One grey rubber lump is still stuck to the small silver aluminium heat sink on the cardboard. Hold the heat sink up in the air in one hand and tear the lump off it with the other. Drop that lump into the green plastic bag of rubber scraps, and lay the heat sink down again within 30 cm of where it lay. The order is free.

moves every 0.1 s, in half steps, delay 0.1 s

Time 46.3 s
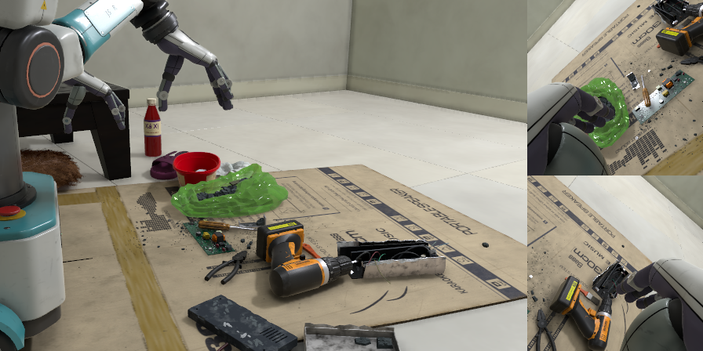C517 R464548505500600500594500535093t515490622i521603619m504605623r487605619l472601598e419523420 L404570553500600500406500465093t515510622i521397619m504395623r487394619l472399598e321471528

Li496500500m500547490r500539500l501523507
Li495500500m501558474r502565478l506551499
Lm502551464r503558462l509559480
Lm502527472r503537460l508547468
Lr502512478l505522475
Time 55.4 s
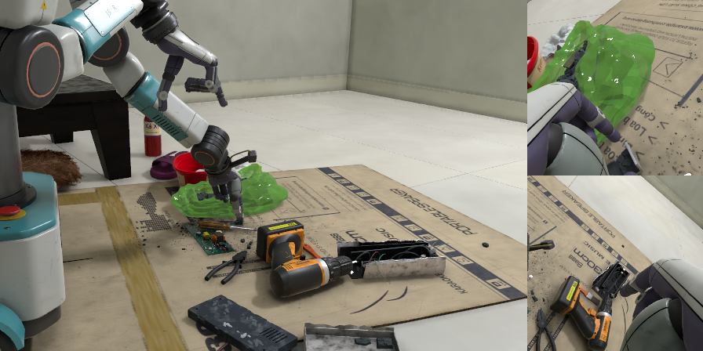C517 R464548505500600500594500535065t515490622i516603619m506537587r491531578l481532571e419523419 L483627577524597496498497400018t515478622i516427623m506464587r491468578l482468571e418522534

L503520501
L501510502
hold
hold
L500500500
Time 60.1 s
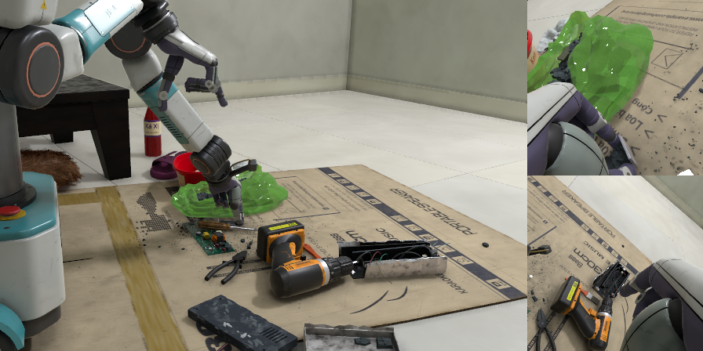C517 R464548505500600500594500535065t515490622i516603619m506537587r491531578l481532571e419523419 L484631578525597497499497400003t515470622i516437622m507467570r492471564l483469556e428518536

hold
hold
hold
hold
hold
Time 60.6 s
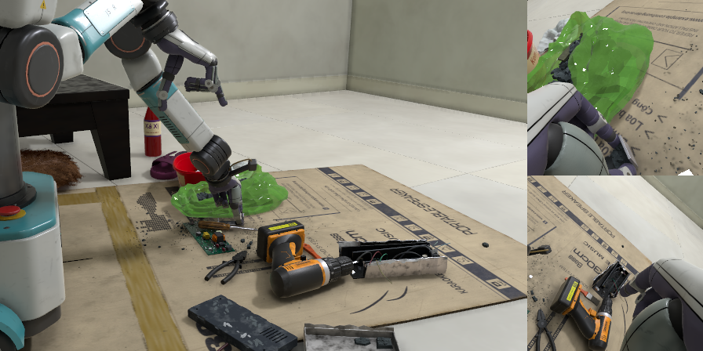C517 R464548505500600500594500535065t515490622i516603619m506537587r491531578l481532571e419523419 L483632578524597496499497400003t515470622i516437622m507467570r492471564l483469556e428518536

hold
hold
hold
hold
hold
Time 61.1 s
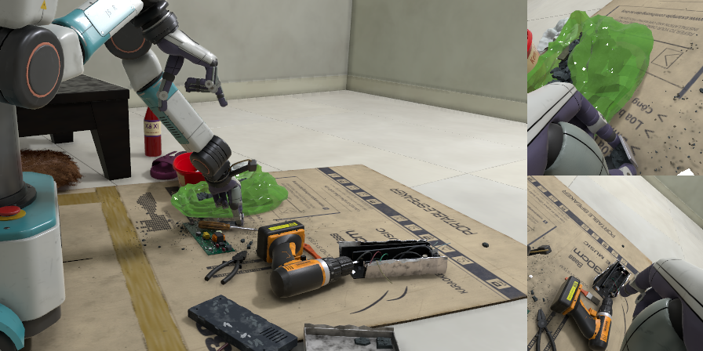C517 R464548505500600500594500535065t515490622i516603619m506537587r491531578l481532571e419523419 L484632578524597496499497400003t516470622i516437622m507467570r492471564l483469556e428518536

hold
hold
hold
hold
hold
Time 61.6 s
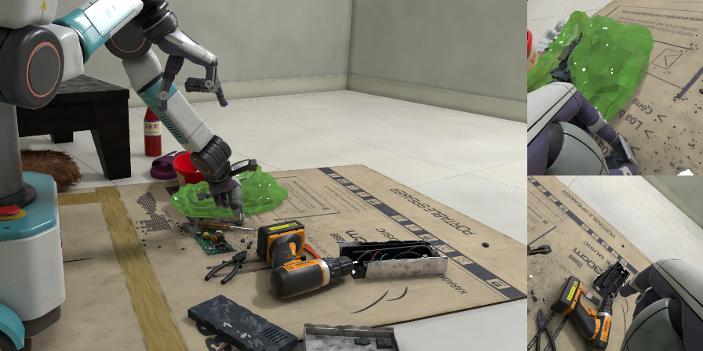C517 R464548505500600500594500535065t515490622i516603619m506537587r491531578l481532571e419523419 L484631578525597497499497400003t516470622i516437622m507467570r492471564l483469556e428518536

hold
L500502500
hold
hold
hold
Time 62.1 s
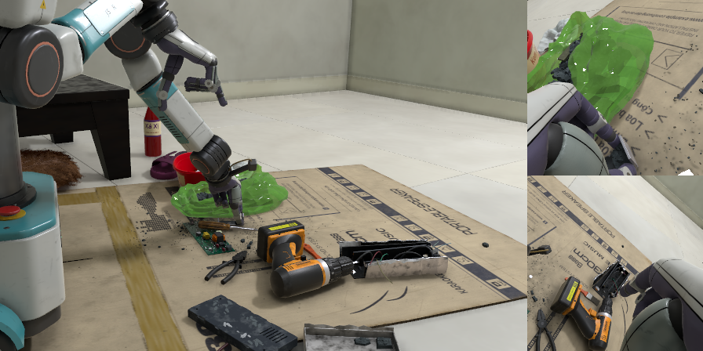C517 R464548505500600500594500535065t515490622i516603619m506537587r491531578l481532571e419523419 L483632578524597496499497400003t516470622i516437622m507467570r492471564l483469556e428518536

hold
hold
hold
hold
hold
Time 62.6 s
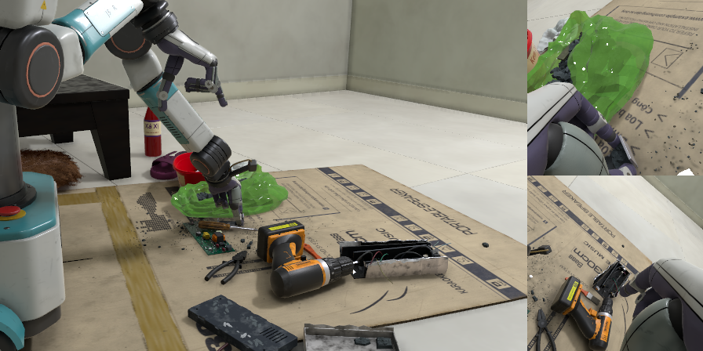C517 R464548505500600500594500535065t515490622i516603619m506537587r491531578l481532571e419523419 L484632578524597496499497400003t516470622i516437622m507467570r492471564l483469556e428518536

hold
hold
hold
hold
hold
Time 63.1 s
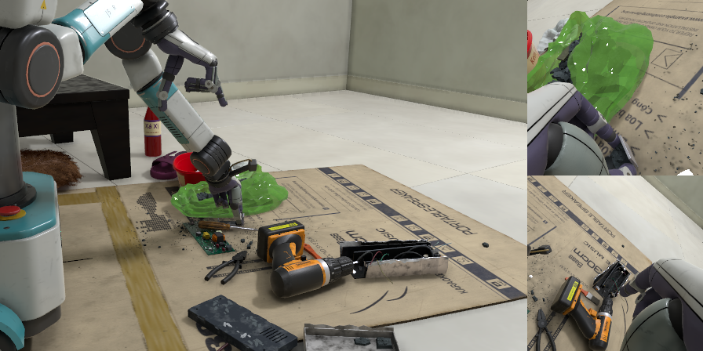C517 R464548505500600500594500535065t515490622i516603619m506537587r491531578l481532571e419523419 L484632578525597496499497400003t516470622i516437622m507467570r492471564l483469556e428518536

L500500500
R500500500
hold
hold
L499502498
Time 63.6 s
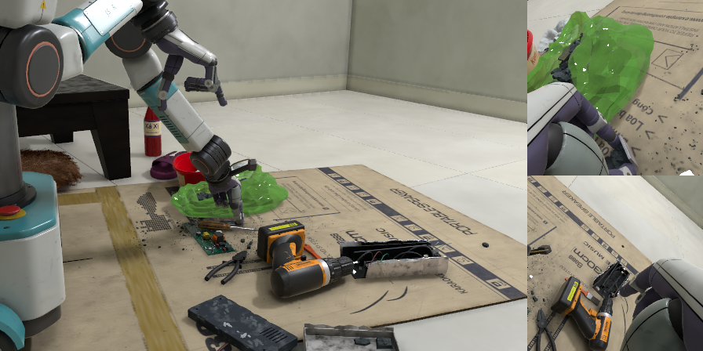C517 R464548505500600500594500535065t515490622i516603619m506537587r491531578l481532571e419523420 L484632578525597497499497400003t516470622i516437622m507467570r492471564l483469556e429518537

hold
hold
hold
hold
L500500500
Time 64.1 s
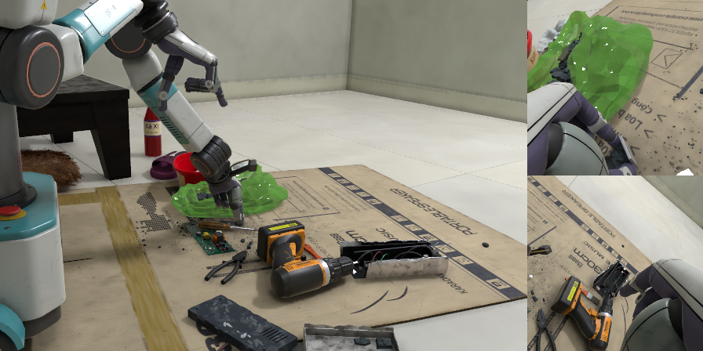C517 R464548505500600500594500535065t515490622i516603619m506537587r491531578l481532571e419523420 L484632578524597496498497400003t516470622i516437622m507467570r492471564l483469556e428518536

R499506503498494495500t500504500i500497501 L501492497
R496512506493488490500t500505500i500496501 L499478498
R495516509490482483500t500505500i500496501 L495464498496502502500
R494520511488478479500t500505500 L493454499495508504500
R492524512486476478500 L492440492492516506500e416512498
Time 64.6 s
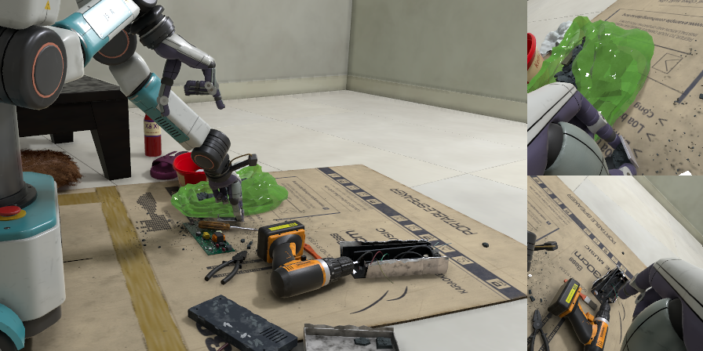C517 R464550506508600496590495543059t515495622i516600620m506537587r491531578l481532571e421523418 L483627577524597495498496400003t516470622i516437622m507467570r492471564l483469556e418522533

R495524513485476476500 L495430483488522508500e411504526
R495522513487476475500 L494434472486524508500e425496542
R494524511488476477500 L495444465484526509500e444492540
R494522511488474477500 L496450467484526509500
R494524511486474478500t500505500m500499499r500500499 L497456469484524509500
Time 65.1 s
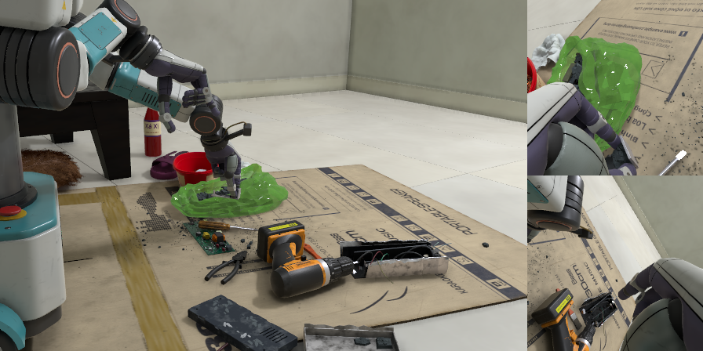C517 R463557510532594487575483564055t515498622i516599620m506537587r491531578l481532571e427523417 L481611571514597481480484403003t516470622i516437622m507467570r492471564l483469556e397522539

R497522512486476478500t500518501i500488503m500498496r500499496l501500497 L500458471484524509500
R497522512488476477500t500499500i500502500m500500499r500500499l501500500 L500460471484526509500
R497522512488474477500i500501500m500501501r500500501 L500462470484524509500
R499524512485474476500t500493500i500501500m500501502r500500502 L499464468484524509500
R499524512486476478500t500496499i500499500r500500501e528502503 L500464465484526509500
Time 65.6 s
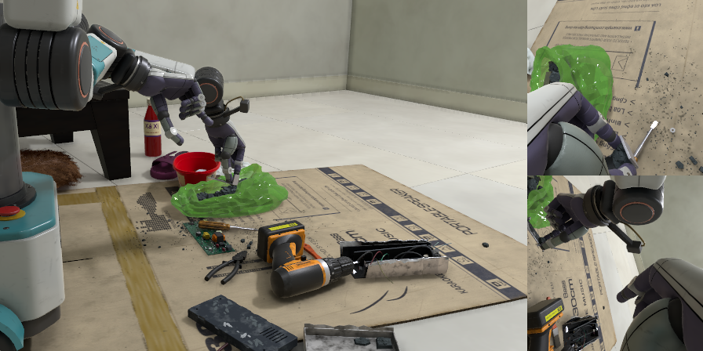C517 R463562513555582486553478582049t515502623i516597621m506536586r491531577l482532570e432524417 L479599561499594466460468414003t516470622i516437622m507467570r492471564l483469556e392520546

R498522510488476477500 L502464464484526509500
R498520510488476477500 L502466464484524509500
R498520510486476478500 L502468460485524511500
R500522509486476478500t500499500 L504472459485524511500
R500522509487474475500 L504474459484524509500
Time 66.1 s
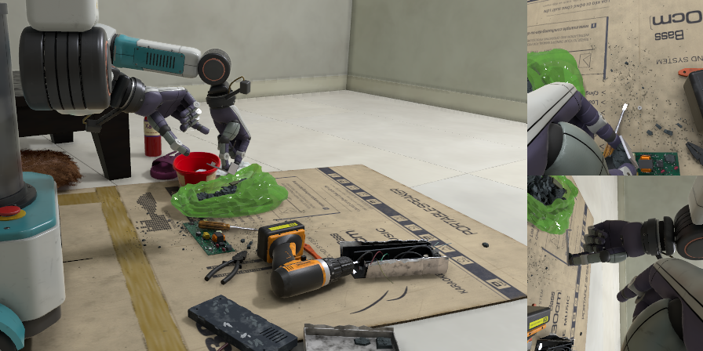C517 R463568516575566491528481594053t515499622i516596621m506536587r491531578l482532571e438524418 L479589551481587455445453431003t516470622i516437622m507467570r492471564l483469556e393518552

R500522509487474475500 L505476458484524509500
R502522510486476478500 L505478458484524509500
R502522510486476478500 L506480456484524509500
R503520512486476478500 L506482454485524511500
R507520510486476478500 L509486452485526511500
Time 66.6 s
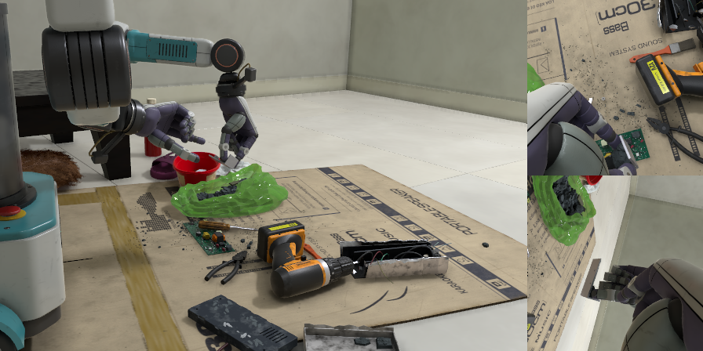C517 R464573519588547503501491600053t515498622i516596621m506536587r491531578l482532571e443524419 L479583539463578450436439452003t516470622i516437622m507467570r492471564l483469556e399518554

R512518512488474477500e535496509 L509490450484524509500
R512518512488474477500e535494511 L509492450486522508500
R515516513486476478500 L508494455488522508500
R513514510488482483500 L508496464490518507500
R511512506493488488500 L506500473492512506500
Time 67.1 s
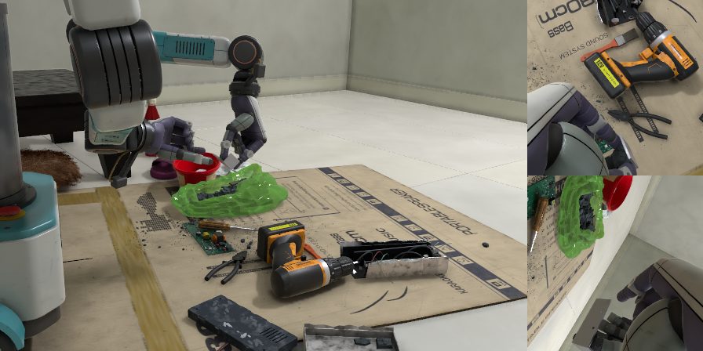C517 R467578523594528520477506597053t515498622i516596621m506536587r491531578l482532571e451522421 L481579526445568451434429476003t516470622i516437622m507467570r492471564l483469556e409518551

R506504504497492493500 L504500485495508502500
hold
R500500500
hold
hold
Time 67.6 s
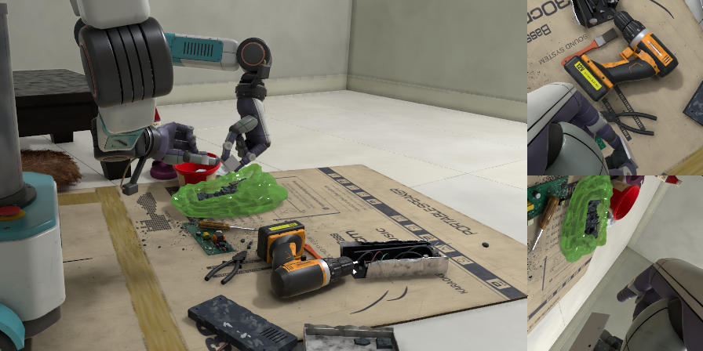C517 R468579524594523525472511595053t515498622i516596621m506536587r491531578l482532571e454522422 L482579522440564452434426483003t516470622i516437622m507467570r492471564l483469556e413518550

hold
hold
hold
hold
hold
hold
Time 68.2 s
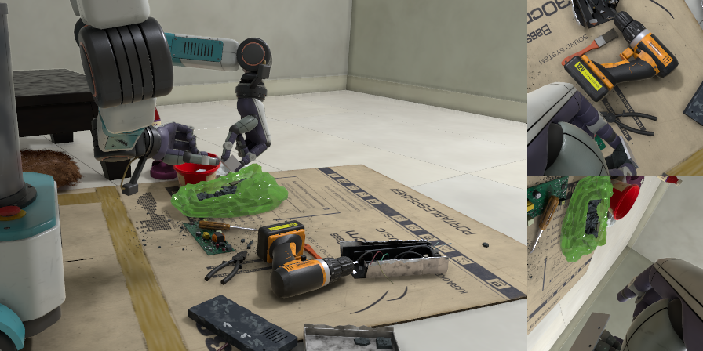C517 R468579524594523525472511595053t515498622i516596621m506536587r491531578l482532571e454522422 L482579522440564452434426483003t516470622i516437622m507467570r492471564l483469556e413518550

hold
hold
hold
hold
hold
hold
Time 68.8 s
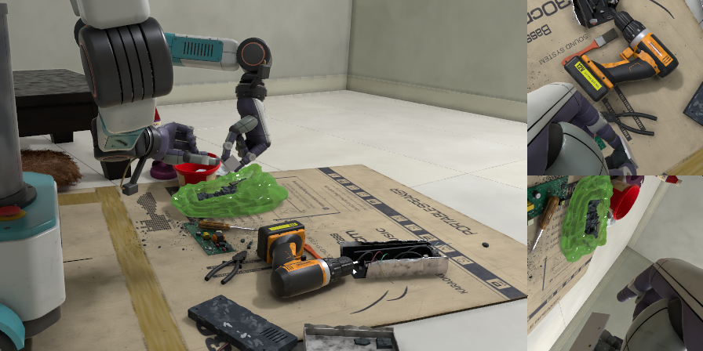C517 R468579524594523525472511595053t515498622i516596621m506536587r491531578l482532571e453522422 L482579522440564452434426483003t516470622i516437622m507467570r492471564l483469556e413518550

R513504505498500501500t500502500i500498500
R527508508495498502500t500504501i500497501r500500499
R532508508495498502500t500511501i500490502m500499497r500499497l501500498
R529508507497498503500t500501500i500501500m499500500r500500499l501500500 Lt503480493
R527508506497498503500t500505500i500497501m500500499
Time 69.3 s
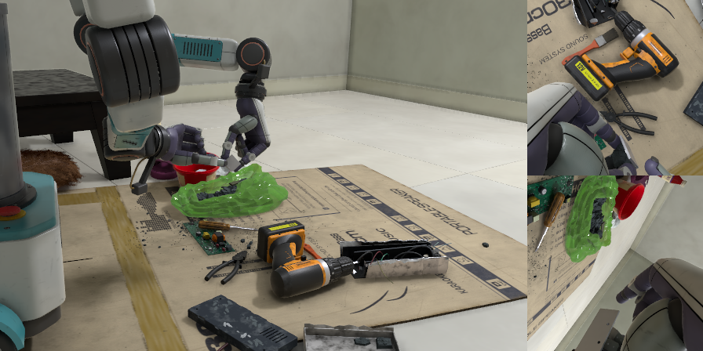C517 R473580525594525526471513595047t515502623i516592622m506536586r492531578l482532570e456522423 L481579522441564452434427483003t516470622i516437622m507467570r492471564l483469556e412518550

R521506504496498502500t500495499i500505499m500500502r500501501
R512504501l500501501
Rm500500501
hold
R498498501 L500498500
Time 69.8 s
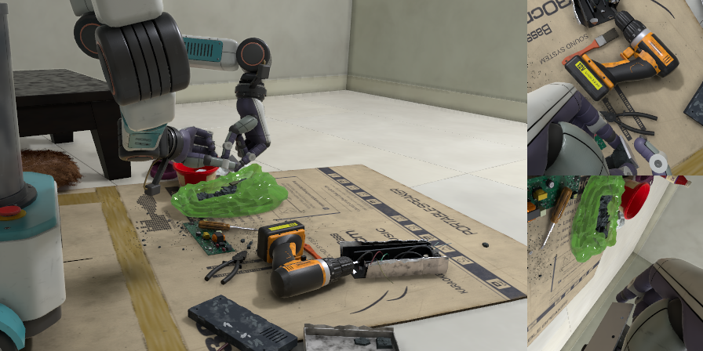C517 R478582526593526526469515594049t515501622i516594621m506536587r492532578l482532570e458521424 L481579522441564452434426483003t516470622i516437622m507467570r492471564l483469556e413518550

hold
L500500500
R501500502 L499500503
hold
L500500500
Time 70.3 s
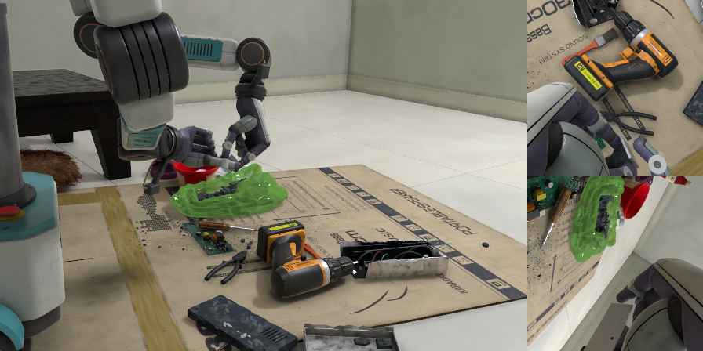C517 R477582526593526526469515594050t515500622i516594621m506536587r492532578l482533571e458521424 L481579522441564452434426483003t516470622i516437622m507467570r492471564l483469556e412518550

hold
hold
hold
hold
hold
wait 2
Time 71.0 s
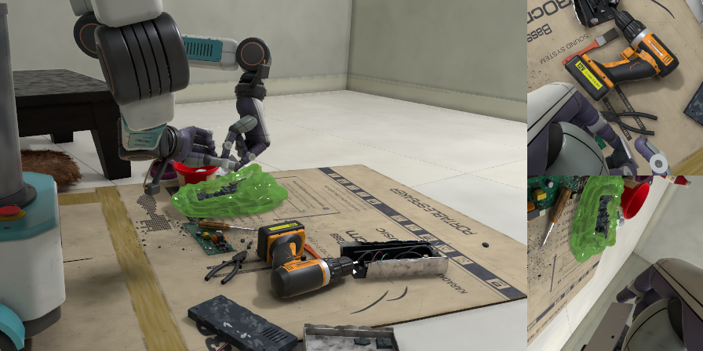C517 R477582526593526526469515594050t515500622i516594621m506536587r492532578l482533571e458521424 L481579522441564452434426483003t516470622i516437622m507467570r492471564l483469556e412518550

hold
hold
R498498501503500503500t500503500i500496501
R498498501506498504500t500505500
R498498501i500495501
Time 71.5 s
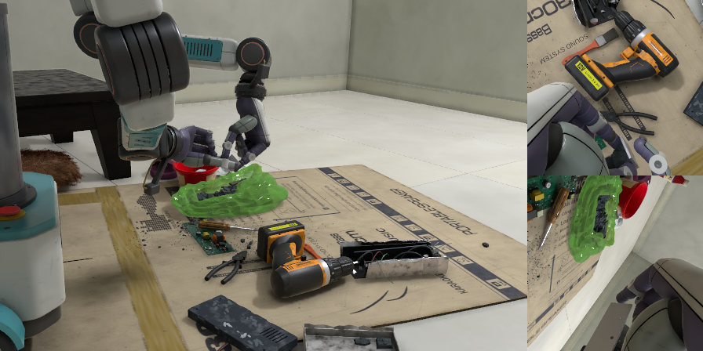C517 R477582526592527527469513594048t515502622i516593622m506536587r492532578l482533571e458521424 L481579522441564452434427483003t516470622i516437622m507467570r492471564l483469556e412518550

Rt500504500i499495501
Rt500503500i499495500
Rt500503500i500495500
Rt500498500i500495500
Rt500499500i500494500 Lt501480493
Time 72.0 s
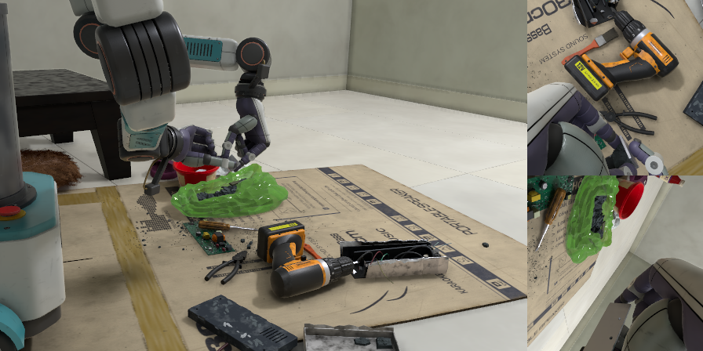C517 R477581526592527528468512594040t515506622i515586622m506536587r492532578l482533571e458521423 L481579522441564452434426483003t516470622i516437622m507467570r492471564l483469556e412518550

Rt501514500i501481500m500500498r500499498l501499499
Rt502529496i503467496m500498496r500499496l501499496
Rt503540492i505458491m500498496l502499496
Rm500498496r500499496l502499496
Rt503541491i503459490m500498496r500499496l502500496 Li503521494
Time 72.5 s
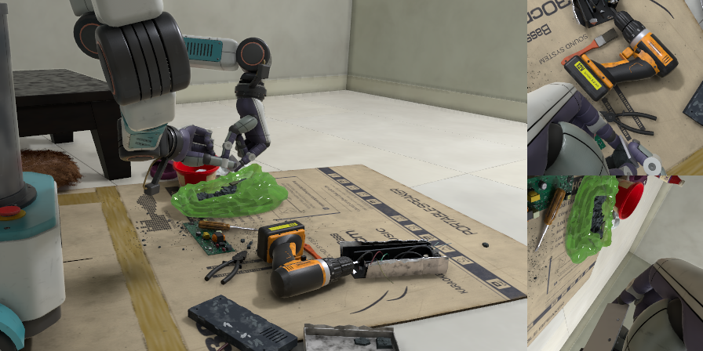C517 R477581527592527528468512594037t515506622i520581623m506534583r492531575l482531567e458521423 L481579522441564452434426483003t516470622i516437622m507467570r492471564l483469556e412518550

Ri498459489m500498496r500499496l501499496 L503496503
Rt506540490m501499496r500499496l501499496 L506494504i504522493
R502500499t508540490m501499496r500499496l501499496 L509492505
Rt510540490i496458489m501499496r500499496 L511490506t503478492
R499502498t512540490m500499496r500499496l501500497 L513490505
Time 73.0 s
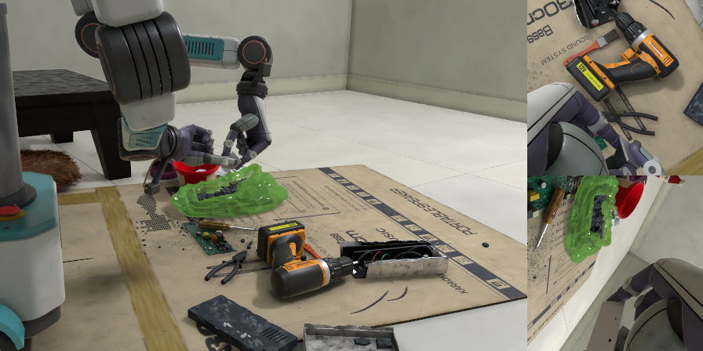C517 R477581527592527528468512594034t511507623i524580623m507532577r492529570l484530561e458521423 L482578523440564452435426483003t515470622i517437622m507467570r492471564l483469556e413518550

Rt515540489i493458488m500499496r500499496 L513488505
Rt520540489i482458487r500500496l500501498 L514486507
Rt523540488i486457486m500500497r500500496 L515486509t506478492
R490504498501500502500t522541488i503459490l500501499 L515486509
R498500501t502540489i504460491m500501498r500500497 L509490505
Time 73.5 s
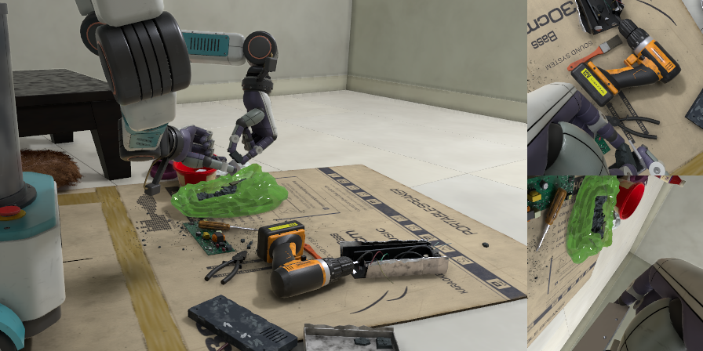C517 R477582526592527528468512594034t529507623i516580623m507531572r492529565l483531557e459521423 L485576524441564452434427483003t516470622i518438622m507467570r492471564l483469556e415518551

Rt492539490i502459489m500501498
Ri498457488
Rt490539490i506460490
hold
Rt489539490
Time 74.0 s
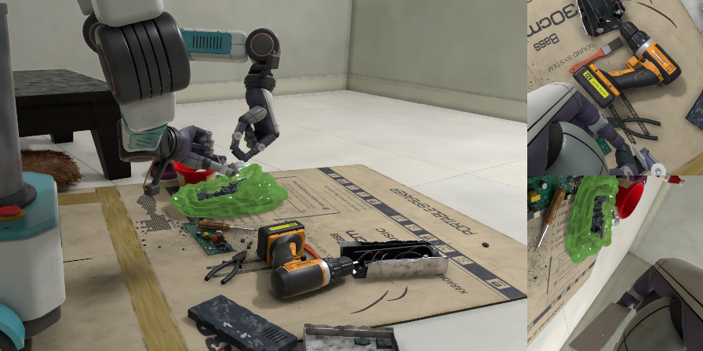C517 R477582527592527528468511594034t529508623i513580623m507532570r492529564l483531556e458521423 L486575525441564452434426483003t516470622i518438622m507467570r492471564l483469556e417517551

hold
hold
hold
Rt496539489i507458490
hold
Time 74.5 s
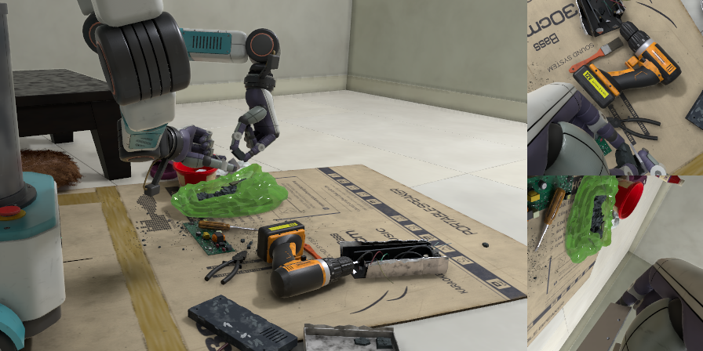C517 R477582527592527528468511594035t521507623i514581623m507532570r492529564l483531556e458521423 L486575525441564452434426483003t516470622i518438622m507467570r492471564l483469556e417517551

hold
Rt509538489i484459488
R497502499499500503500t517532493i480465491 L506494508t503480493i501518495
R490508498498500505500t520527494i482468493 L515482524502498499500t503482493i501517495
R481518496496500511500t518524495i493471495 L514480546508496494500t503483494i501516495
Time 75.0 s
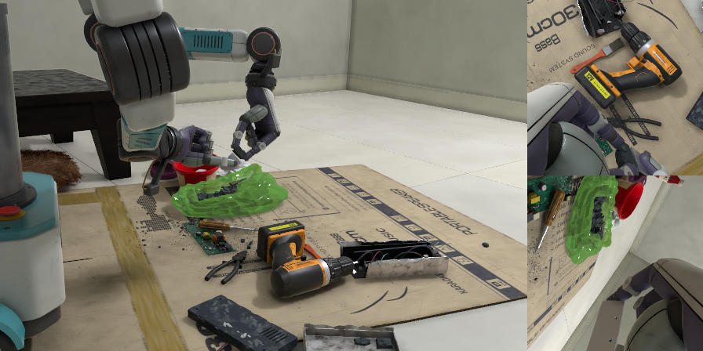C517 R476582526592528528468511594035t514507623i524581623m507532570r492529564l483531556e458521423 L487574526441564452434427483003t517470622i517437622m507467570r492471564l483469556e417517552

R473526494494500516500t508523495i495475496 L500490570518492486500i501515496
R470532491494500520500t496520497i500479498e494502501 L485504590522490481500t502484495e446490546
R468534492495500522500t489518498i502481499e495502502 L476510598522490479500t501485495i502514496
R471538493493500523500t488517498i502481499e491502504 L470512601522490481500
R471540493491502524500t492516498i503481499e489504505 L466514601521490482500
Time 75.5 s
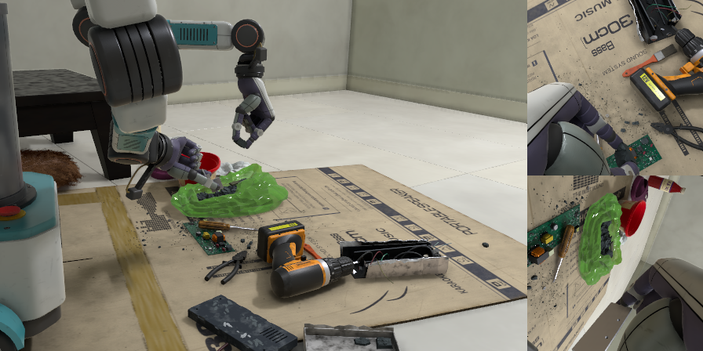C517 R468591525586545526466510594036t523507623i513582623m507532570r492529564l483531556e456521423 L485574548455580460427441466003t518470622i516437622m507467570r492471564l483469556e408514561

R473542494491502524500i503481499 L466518601521490482500t500486496
R476542495493500525500t498515498 L464522601521490482500i502514497
R479542498493500525500 L463524599522490481500
R481544497493500523500i502482499 L462530596522490481500t500486495
R484544498493500523500t498516498 L464538592521492482500
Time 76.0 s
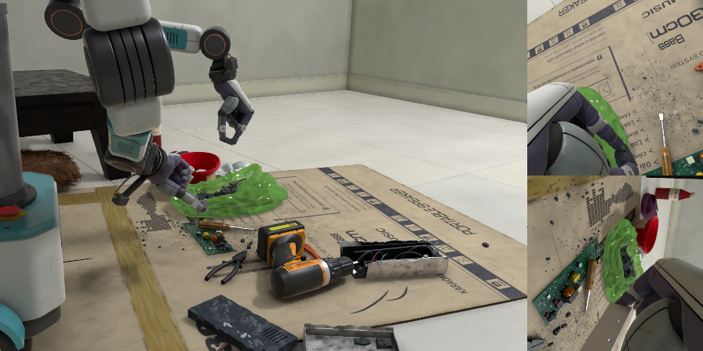C517 R461603523573565521465510593036t519506623i514582623m507532570r492529564l483531556e454522425 L476580576473593474422463449003t518470623i516437622m507467570r492471564l483469556e391509569

R486546498492502526500 L465548588521492482500
R487544501493502523500t497515498 L466558585521490484500
R489542500494500520500 L468564580519490485500
R492536501495500518500 L473562567518492486500
R496528500496500515500 L477552552514494487500
